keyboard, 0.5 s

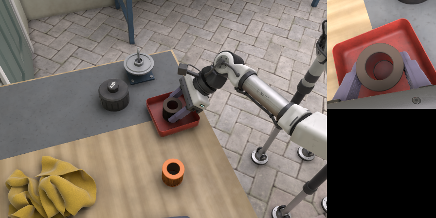R 42 743 547, -66 74 -13, -20 0 98, 57. Camera 1575, 2 80 60, 100 -3 0

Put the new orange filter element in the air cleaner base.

> r15 z13
